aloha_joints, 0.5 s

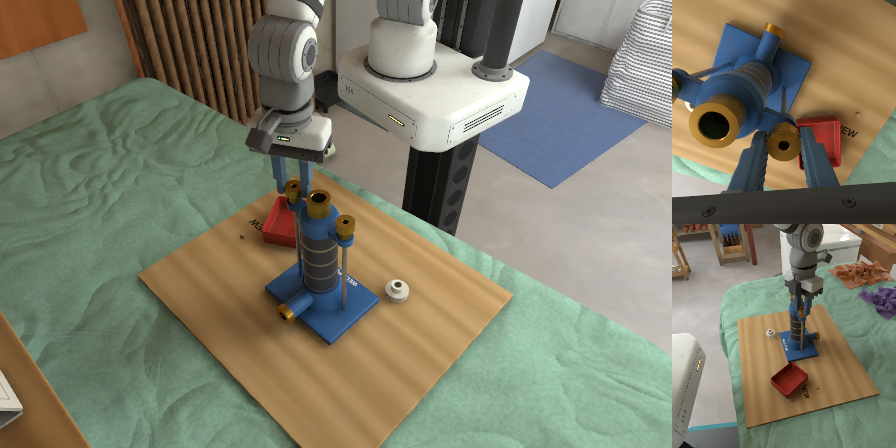R joints -28 28 108 0 44 -9, 508 234 1034, 0 0 -100, 60 -80 0, 28. Torso joints 591. Camera 814 734 1538, -43 -56 -71, -79 61 0
[-0.482, 0.488, 1.883, -0.001, 0.772, -0.162, 0.25, 0.591]

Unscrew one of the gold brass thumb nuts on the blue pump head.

[-0.485, 0.487, 1.884, -0.003, 0.770, -1.197, 0.00, 0.591]
